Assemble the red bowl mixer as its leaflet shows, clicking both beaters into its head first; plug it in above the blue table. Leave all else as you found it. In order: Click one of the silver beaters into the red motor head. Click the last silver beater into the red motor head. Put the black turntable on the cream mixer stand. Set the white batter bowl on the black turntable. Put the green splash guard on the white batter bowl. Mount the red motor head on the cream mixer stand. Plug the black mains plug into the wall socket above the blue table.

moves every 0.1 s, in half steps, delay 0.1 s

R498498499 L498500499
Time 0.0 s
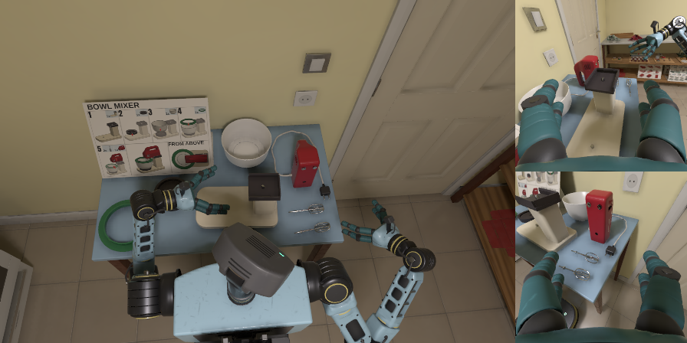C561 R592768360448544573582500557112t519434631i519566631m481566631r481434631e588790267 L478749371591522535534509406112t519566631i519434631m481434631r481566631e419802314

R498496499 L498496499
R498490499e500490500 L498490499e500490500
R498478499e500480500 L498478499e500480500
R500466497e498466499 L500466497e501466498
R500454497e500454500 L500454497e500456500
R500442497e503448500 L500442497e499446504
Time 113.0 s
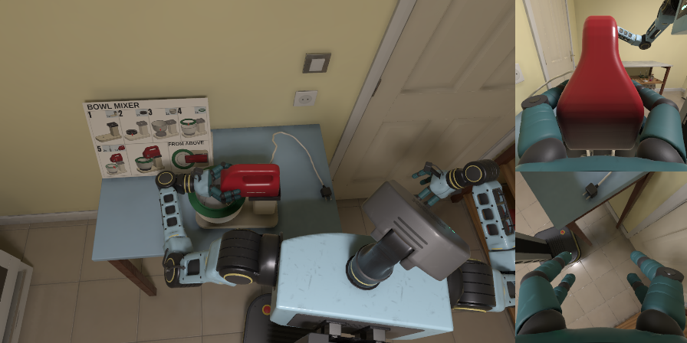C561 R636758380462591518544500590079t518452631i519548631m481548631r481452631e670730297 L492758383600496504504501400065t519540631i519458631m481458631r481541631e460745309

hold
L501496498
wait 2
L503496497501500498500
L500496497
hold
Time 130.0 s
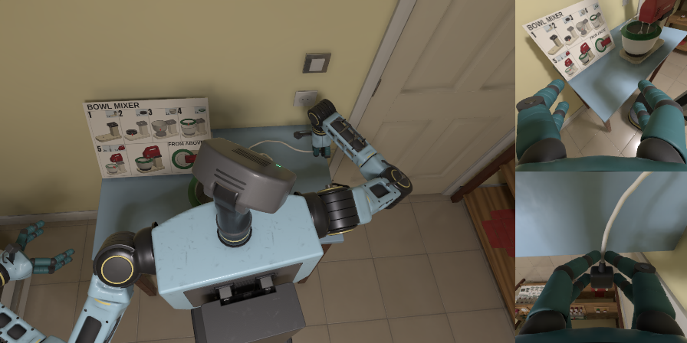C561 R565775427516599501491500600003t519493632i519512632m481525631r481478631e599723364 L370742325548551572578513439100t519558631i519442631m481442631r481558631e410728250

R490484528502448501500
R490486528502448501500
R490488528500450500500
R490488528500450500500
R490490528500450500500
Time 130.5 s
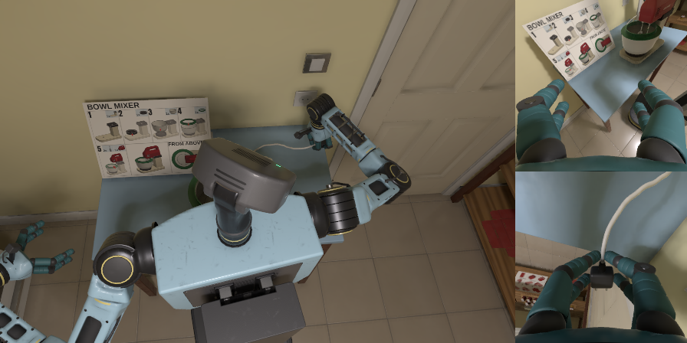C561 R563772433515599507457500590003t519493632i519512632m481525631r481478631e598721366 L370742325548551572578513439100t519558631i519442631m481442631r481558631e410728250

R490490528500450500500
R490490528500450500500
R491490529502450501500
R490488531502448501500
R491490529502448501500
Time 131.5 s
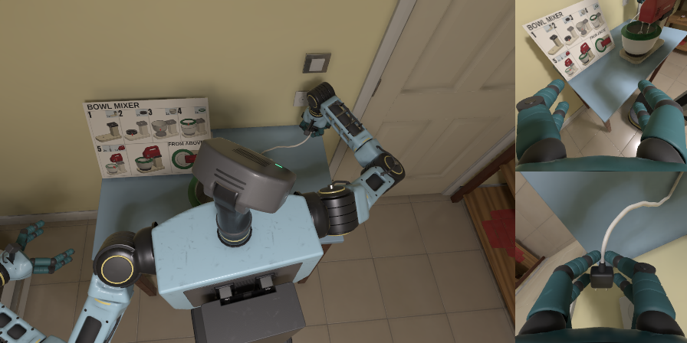C561 R559768446506599514407501537003t519493632i519512632m481525631r481478631e594719373 L370742325548551572578513439100t519558631i519442631m481442631r481558631e410728250

R491488529502450501500
R490490531502450501500
R489490532503450500500
R489490538501452498500
R490492546501464498500t500517492i500477489m500479493r500520493
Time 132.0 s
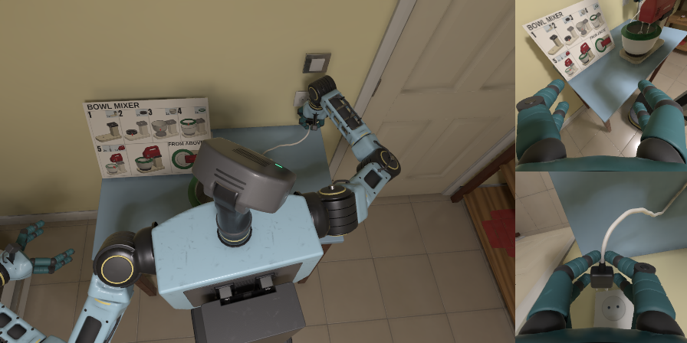C561 R557767452501599516400500507003t519493632i519512632m481525631r481478631e592718376 L370742325548551572578513439100t519558631i519442631m481442631r481558631e410728250

R492494550500478500500t499519490i500474486m500476491r500523491
R494496539t499521488i500471484m500472489r500526489
R498496522t499523487i500468481m500469487r500530487
Rt499525485i500466478m500466484r500532484
Rt500520489i500473485m500474490r500525490
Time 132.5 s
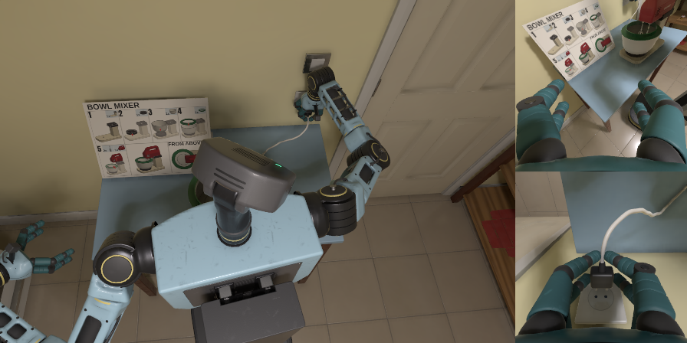C561 R555766461499599515400500490002t519493632i519511632m481524631r481478631e585717382 L370742325548551572578513439100t519558631i519442631m481442631r481558631e410728250

Rt500514493i500481491m500483495r500516495
hold
hold
R503498503499498502500
R503496505496496502500
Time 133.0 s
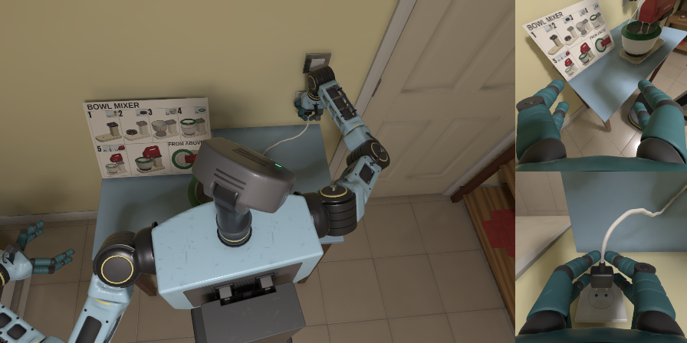C561 R555766461499599516400500490003t519493632i519512632m481524631r481478631e585717382 L370742325548551572578513439100t519558631i519442631m481442631r481558631e410728250

R505494509496494502500
R504494511496494502500
R503496513497496500500
R501498514
R499498514
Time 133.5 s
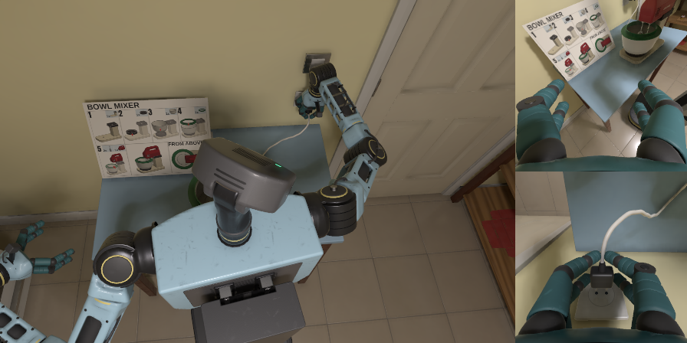C561 R556765463497599513401499487003t519493632i519512632m481524631r481478631e583716384 L370742325548551572578513439100t519558631i519442631m481442631r481558631e410728250

R499498514
R500498513
R500496513
R500498513
R500498513
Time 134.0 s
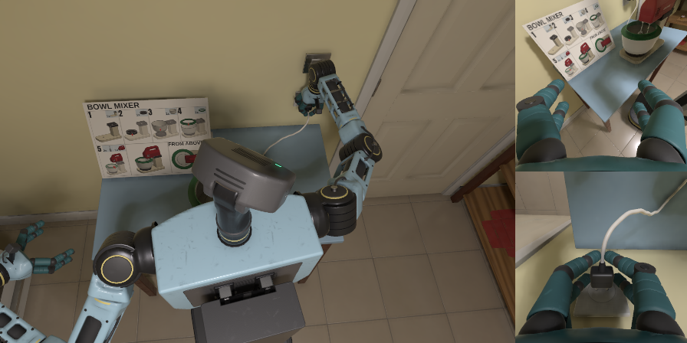C561 R555765466497599513401499487003t519493632i519512632m481524631r481478631e579715386 L370742325548551572578513439100t519558631i519442631m481442631r481558631e410728250

R500498516
R499498517t499517492i500477489m500479493r500520493
R499498520t499519490i500474486m500475491r500523491
R501498521t499521489i500471484m500472489r500526489
R499498520t499523487i500468481m500469487r500529487
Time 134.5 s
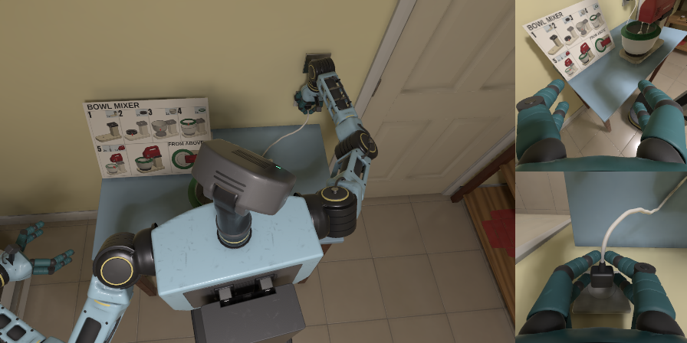C561 R555765468497599512401499487002t519493632i519512632m481524631r481478631e576714388 L370742324548550572578513439100t519558631i519442631m481442631r481558631e410728250

R499498523t499526484i500465477m500465483r500533483
R498498527i500464477
R499498530r500533483
R497498532
R499498530
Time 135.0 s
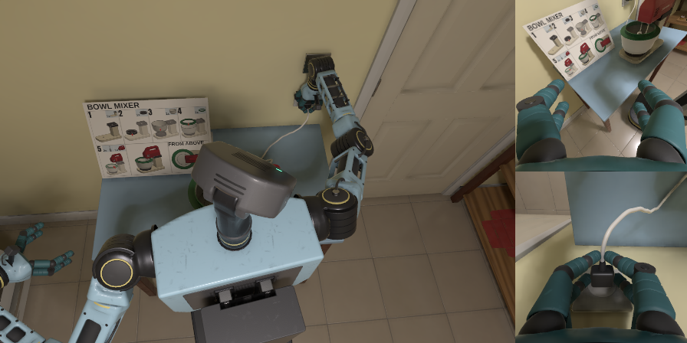C561 R555765470497599511401499487002t519493632i519511632m481524631r481479631e572712391 L370741324548550572578514439100t519558631i519442631m481442631r481558631e410728250

hold
R502506507500500500500
hold
R501504508
Rm500465483
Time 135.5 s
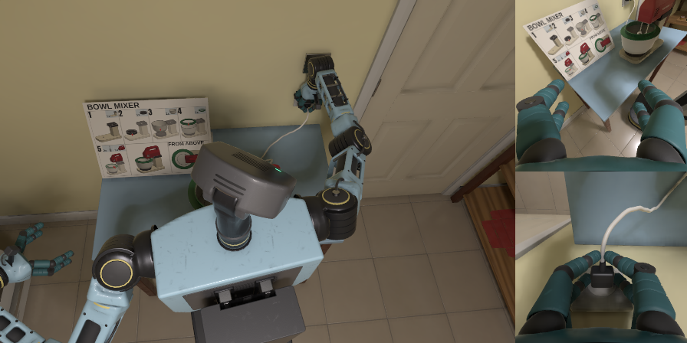C561 R555765470498599511401499487002t519493632i519511632m481524631r481479631e572713391 L370741324548550572578513439100t519558631i519442631m481442631r481558631e410728250

hold
hold
R501504506
R500504500
R501504496
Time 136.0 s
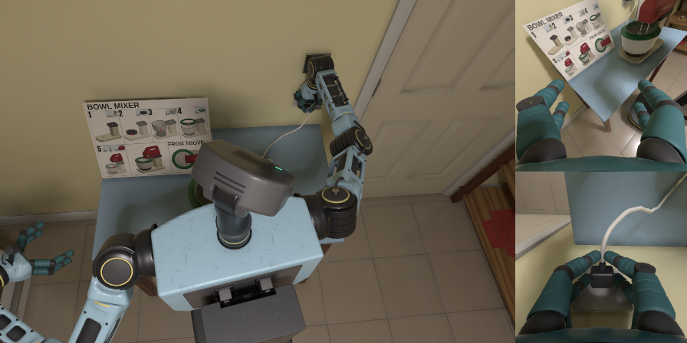C561 R555765470498599511401499487002t519493632i519511632m481524631r481479631e573713390 L370741324548550572578513439100t519558631i519442631m481442631r481558631e410728250

R502504491
R502502491
R502502491
hold
hold
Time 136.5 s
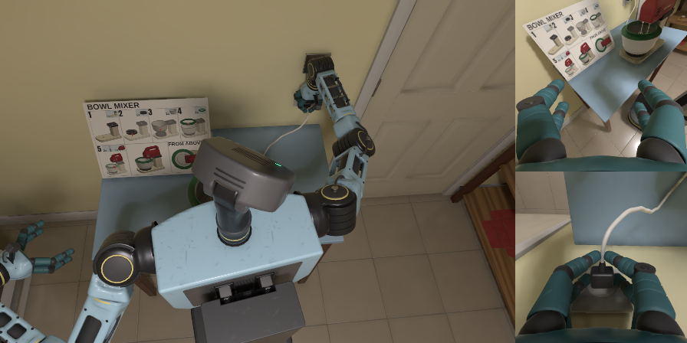C561 R555765470498599512401499487002t519493632i519511632m481524631r481478631e575714389 L370742325548551572578513439100t519558631i519442631m481442631r481558631e410728250

hold
R501498496500500500500
hold
hold
hold
R501498496500500500500
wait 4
Rt500520488i500470482m500470487r500529487
Rt500500496i500492494m500487495r500511495
Rt500478499i500517499m500506500r500492500
Rt500473499i500525500m500512500r500486500
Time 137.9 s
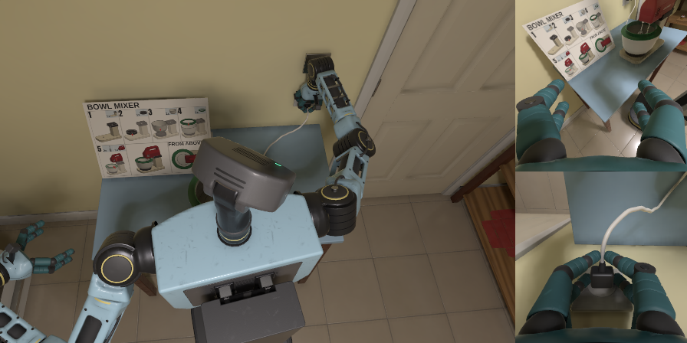C561 R555765470497599512401499487003t519491631i519511631m481524631r481477631e575714389 L370742325548551572578513439100t519558631i519442631m481442631r481558631e410728250

R503498497t500473500i500529500m500514500r500485500
Rt500486499i500516500m500510500r500489500
Rt500495500i500506500m500504500r500496500
hold
R503488487497500500500m500499500
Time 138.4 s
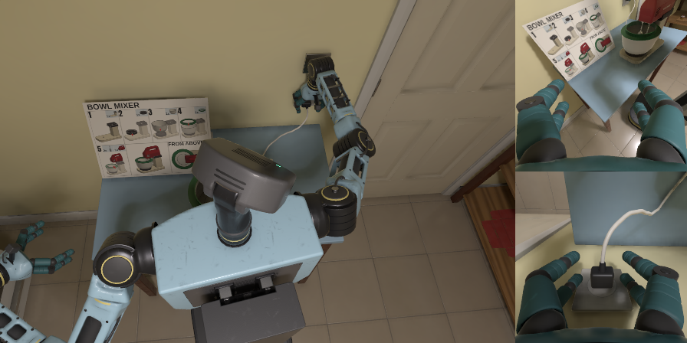C561 R555765470498599512401499487057t519463630i519537631m481537631r481463631e575714389 L370742325548551572578513439100t519558631i519442631m481442631r481558631e410728250

R507470470
R516456446507500501500
R526448425520500501500
R533452410532500503500
R536460403536500504500
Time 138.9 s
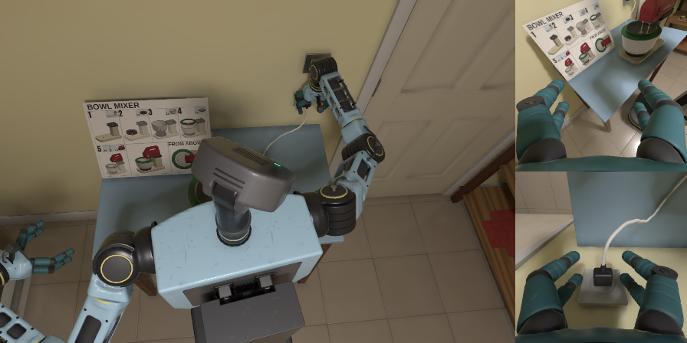C561 R556760464498599516401500487057t519463631i519536631m481536631r481464631e584715384 L370742325548551572578513439100t519558631i519442631m481442631r481558631e410728250

R531470412535500505500
R524476427529498503500
R512484451519498503500
R505490473
R500496487
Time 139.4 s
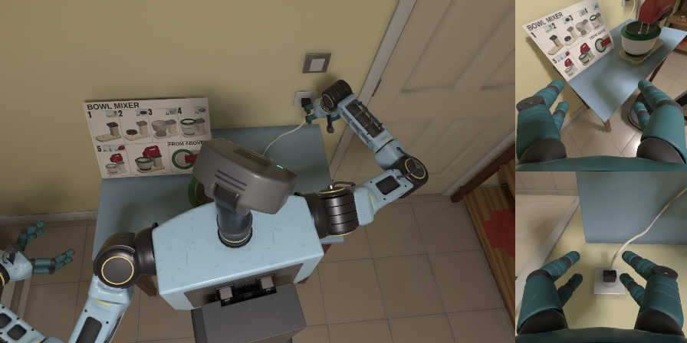C561 R562753448497592538401501488057t519463631i519536631m481536631r481464631e607708363 L371741325548550572578513439100t519558631i519442631m481442631r481558631e410728250

hold
hold
hold
hold
hold
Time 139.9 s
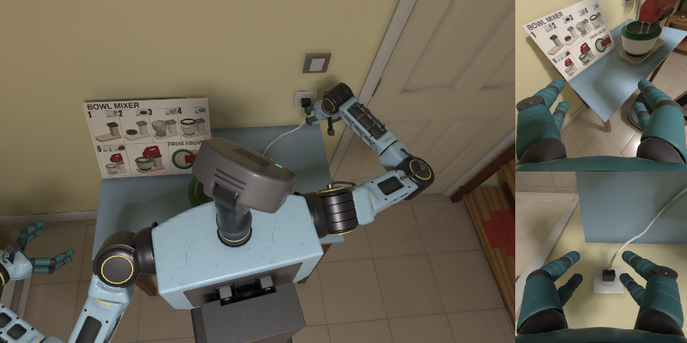C561 R562753447496592539401501487057t519463631i519536631m481536631r481464631e607708363 L370741325548551572578513439100t519558631i519442631m481442631r481558631e410728250

hold
hold
hold
hold
hold
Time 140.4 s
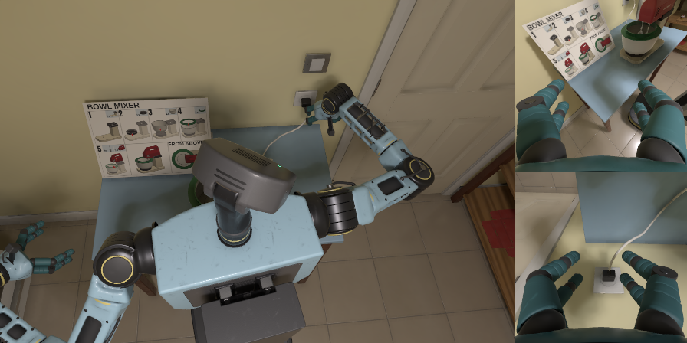C561 R562753447496592539401501487057t519463631i519536631m481536631r481464631e607708363 L370742325548551572578513439100t519558631i519442631m481442631r481558631e410728250

done
